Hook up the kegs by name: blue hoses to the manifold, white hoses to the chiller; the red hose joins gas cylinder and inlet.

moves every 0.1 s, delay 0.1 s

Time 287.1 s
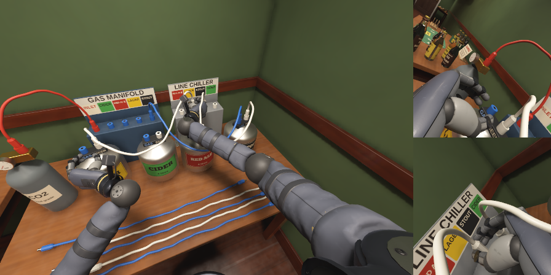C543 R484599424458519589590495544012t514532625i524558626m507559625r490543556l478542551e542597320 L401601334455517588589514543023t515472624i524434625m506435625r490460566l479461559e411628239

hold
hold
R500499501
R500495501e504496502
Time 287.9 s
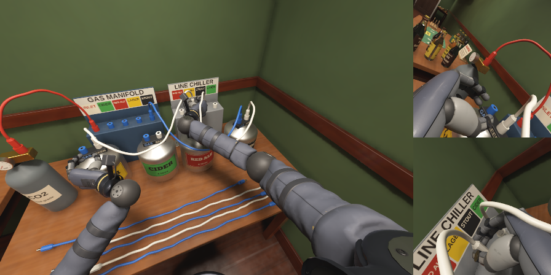C543 R484598423458519589590495544011t514533625i524558626m507559626r490543556l478542551e543596320 L401601334455517588589514543023t515472624i524434625m506435625r490460566l479461559e411627238

R500504500t503518494
R500505501
hold
Rt502519494
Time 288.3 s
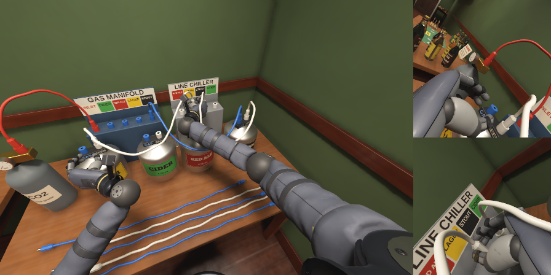C543 R484599423458519589590495544012t514532625i524558626m507559626r490543556l478542551e543597320 L401601334455517588589514543023t515472624i524434625m506435625r490460566l479461559e411628238

Rt503521493i497488496m499489495
Rt503524491i497487495m499488494
R500503500t503525491i497486495
R500500500
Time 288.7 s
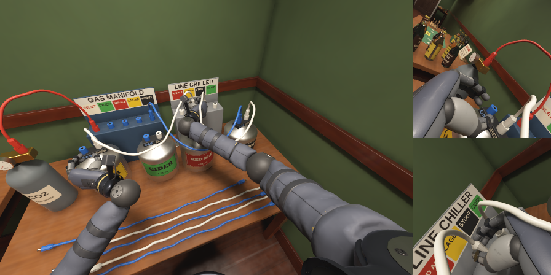C543 R484599423458519589590495544012t514532625i524558626m507559626r490543556l478542551e543597320 L401601334455517588589514543023t515472624i524434625m506435625r490460566l479461559e411628239

R500496500
R499495500t503524492i497487495
R499497499t503518494i498490496m499491496
R499500498
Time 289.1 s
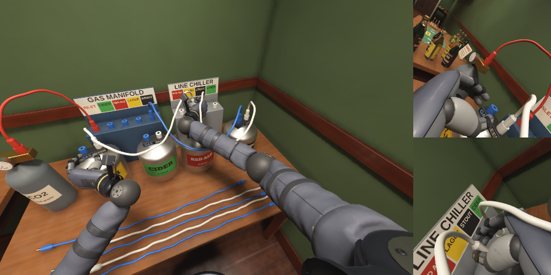C543 R484598423458520589590495544011t514532625i524558626m507559626r490543556l478542551e543596320 L401601334455517588589514543023t515472624i524434625m506435625r490460566l479461559e411627238

R500502499
R500504500
R500505500
R500504499
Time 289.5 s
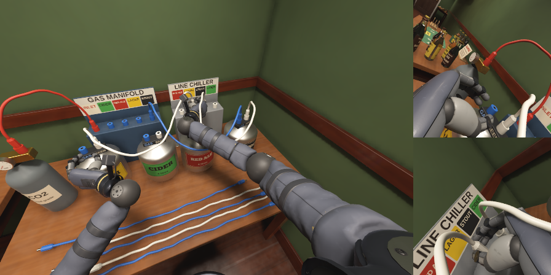C543 R484599423458519589590495544012t514532625i525557626m507559626r490543556l478542551e543597320 L401601334455517588589514543023t515472624i524434625m506435625r490460566l479461559e411627238

Rt503519494
Rt504522493i497489496m499490495
Rt504524491i496488495m498489494
Rt504525490i496487495m498488494
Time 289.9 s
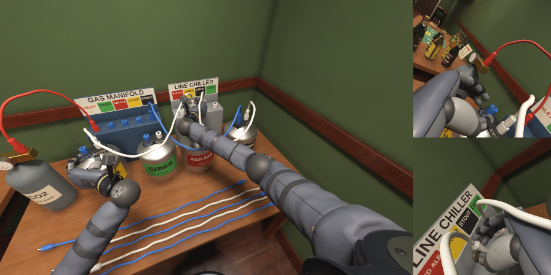C543 R484600423458519589590495544012t514532625i525558626m507559626r490543556l478542551e543597320 L401601334455517588589514543023t515472624i524434625m506435625r490460566l479461559e411628239

R500502501t504525491
R500498501
R500495501
R501495502t504521492i498488495m500490495
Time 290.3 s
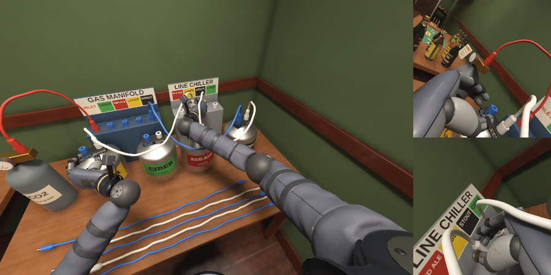C543 R484599423458519589590495544011t514533625i524558626m506559625r490543556l478542551e543597320 L401601334455517588589514543023t515472624i524434625m506435625r490460566l479461559e411628238

R502498503t503518494i498489496m500491496
R502501502
R500503500
R500505500
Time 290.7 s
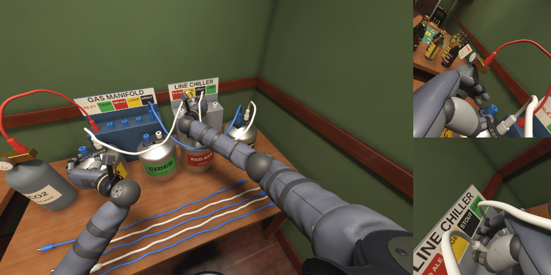C543 R485598424458519589590495543012t514532625i524558626m506559625r490543556l478542551e543596320 L401601334455517588589514543023t515472624i524434625m506435625r490460566l479461559e411628238

R500505500
hold
Rt503521493i497488496
Rt503523492i497487495m499490495
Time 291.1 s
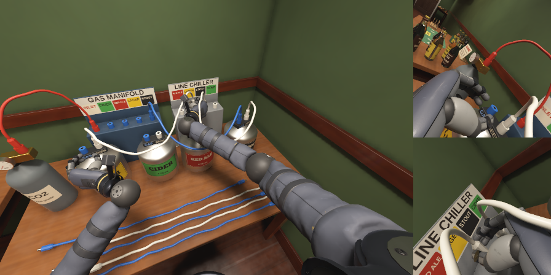C543 R485599424458519589590495544012t514532625i524558626m506559625r490543556l478542551e543597320 L401601334455517588589514543023t515472624i524434625m506435625r490460566l479461559e411628239

Rt503525491i497486495m499488495
hold
R500500500
R500496500i497485494
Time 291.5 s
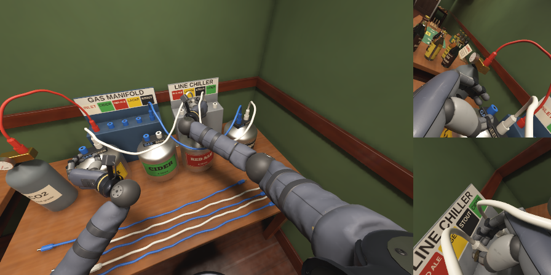C543 R485599424458519589590495544011t514533625i524558626m506559626r490543556l478542551e543597320 L401601334455517588589514543023t515472624i524434625m506435625r490460566l479461559e411628239

R499495499t503523492i497486495m500489495
R498497497t503518494i498489496m500491496
R499501496
R500503498
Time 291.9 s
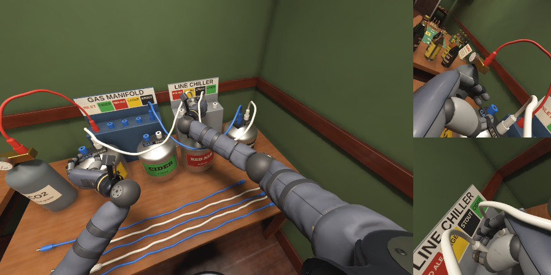C543 R484598423458519589590495544012t513532625i524558626m506559626r490543556l478542551e543597320 L401601334455517588589514543023t515472624i524434625m506435625r490460566l479461559e411627238

R500504500
R500505500
hold
R500502500
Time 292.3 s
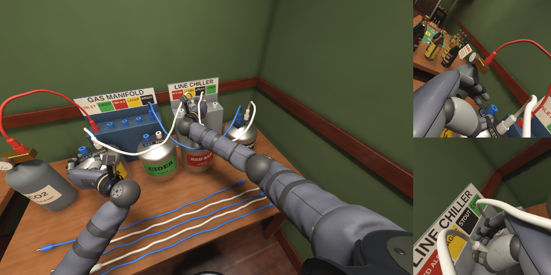C543 R484600423458519589590495544012t514532625i524558626m506559626r490543556l478542551e543597320 L401601334455517588589514543023t515472624i524434625m506435625r490460566l479461559e411627238

hold
hold
hold
R499505500t504527490i497485494m499487494e501498501
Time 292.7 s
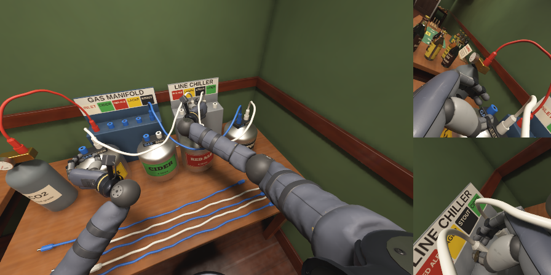C543 R484600423458519589590495544012t514532625i524558626m506559626r490543556l478542551e542598320 L401601334455517588589514543023t515472624i524434625m506435625r490460566l479461559e411628238

R499509500t506539481i496479490m499482490
R499510501t507545475i495475488m498478487
R497512501t508546473i496473487
R498510501
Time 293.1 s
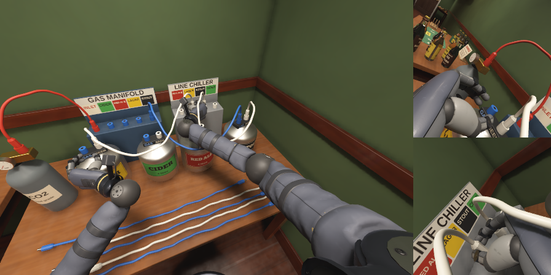C543 R484602423458519589590495543011t515533625i521558626m509558625r490543556l478542551e542597320 L401601334455517588589514543023t515472624i524434625m506435625r490460566l479461559e411628239

Rt506546473i496473486
hold
hold
hold
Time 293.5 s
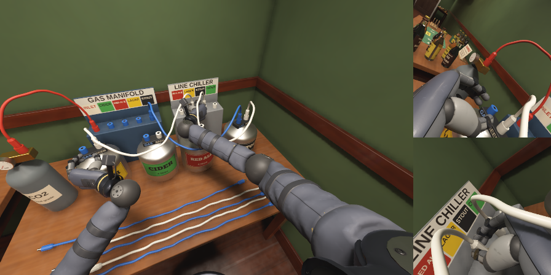C543 R484602423458519589590495543011t516533624i524559626m508559625r490543556l478542551e542597320 L401601334455517588589514543023t515472624i524434625m506435625r490460566l479461559e411628239

R499503501
R500501501
R500502501
R499504501
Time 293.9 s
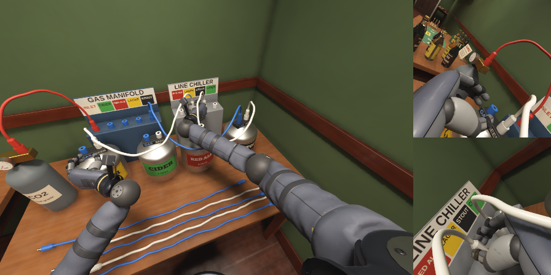C543 R484602423458519589590495543011t516533624i523559626m508559625r490543556l478542551e542597320 L401601334455517588589514543023t515472624i524434625m506435625r490460566l479461559e411628238

hold
Rt504545473
hold
hold
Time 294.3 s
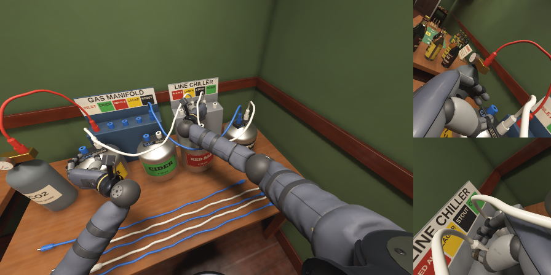C543 R484602423458519589590495543011t516533624i523559626m508559625r490543556l478542551e542597320 L401601334455517588589514543023t515472624i524434625m506435625r490460566l479461559e411628239

R499506501
R498508501
hold
hold
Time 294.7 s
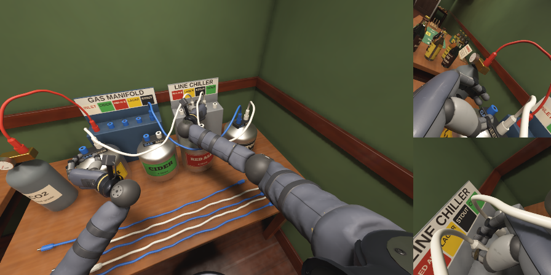C543 R484602423458519589590495543011t516534624i523559626m508559625r490543556l478542551e542597320 L401601334455517588589514543023t515472624i524434625m506435625r490460566l479461559e411628239

hold
R499504501t501525490i498485494m498488494
R500500500t500499500i500499500m500499500
Rt500499500i500501500m500501500
R500500500t500498500i499503500m500502500
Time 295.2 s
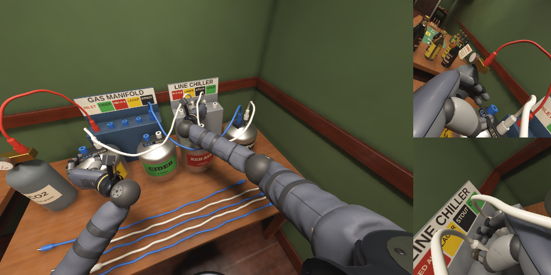C543 R484602423458519589590495543013t516532624i524560626m509560625r490543556l478542551e542598320 L401601334455517588589514543023t515472624i524434625m506435625r490460566l479461559e411628238

Rt500498499i499504499m500503499
Rt500495499i499507499m499506499r500499502l500499501
Rt499496500i500505499r500497503l500499504
Rt499498501i501502500m498502501r500498506l500499503
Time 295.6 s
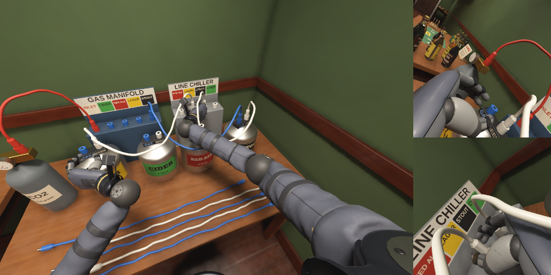C543 R484602422458520589590495544021t516529624i523564626m508564625r490542556l478541551e542598320 L401601334455517588589514543023t515472624i524434625m506435625r490460566l479461559e411628238

R500499501498500501500t499501501r500499504l501499505
R500497503495500502500t500501500i500499500m499499500l501499504
R500497504494500502500r500500502l501499504
R500499502r500500502l500500502
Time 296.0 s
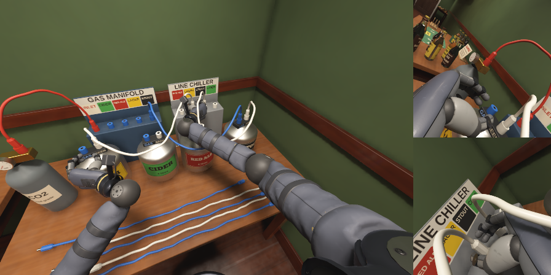C543 R484602423458522588590498544024t515527625i524567626m506566626r490540562l479539557e542597320 L401601334455517588589514543023t515472624i524434625m506435625r490460566l479461559e411627238

Rr500500502
Rr500500502l500500501
Rr500500502
Rt500505500i500495500m500495500
hold
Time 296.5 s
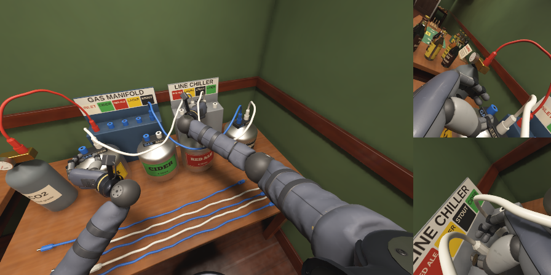C543 R484602424458524587590500544023t515528624i523566625m506566625r490540565l479539560e542596320 L401601334455517588589514543023t515472624i524434625m506435625r490460566l479461559e411627238

Rt500505500i500495500m500495500
Rt500499500i500494500m500495500
Rm499500500
Ri500494500m500501500
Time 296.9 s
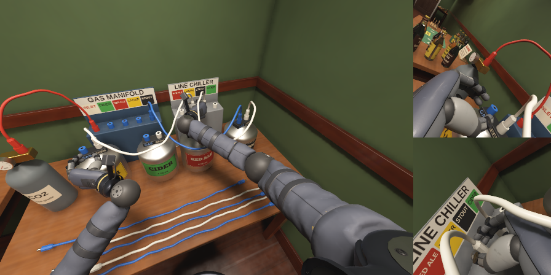C543 R484602424458524587590500544016t515529625i524559626m507560626r490540566l479539560e542596320 L401601334455517588589514543023t515472624i524434625m506435625r490460566l479461559e411628238

Rt501510498i500497499m500496499
Rt502523493i498492496m500489496r500501498l500500498
Rt504534486i497486493m499485492r500500497l501500497
Rt504534485i497484493m499484492r500500497
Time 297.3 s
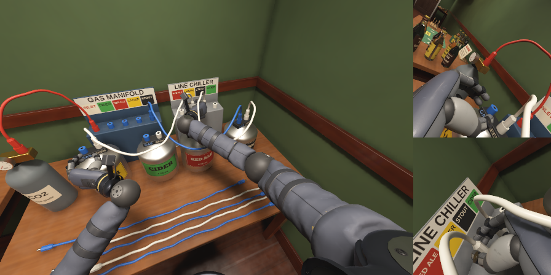C543 R484602424458524587590500544013t515531624i524558626m507560626r490540565l479539559e542596320 L401601334455517588589514543023t515472624i524434625m506435625r490460566l479461559e411627238

Rm499483492r500500497l501501497
Ri497484493r500500497
Rr500500497l500500498
R501499500r500500497l500500498
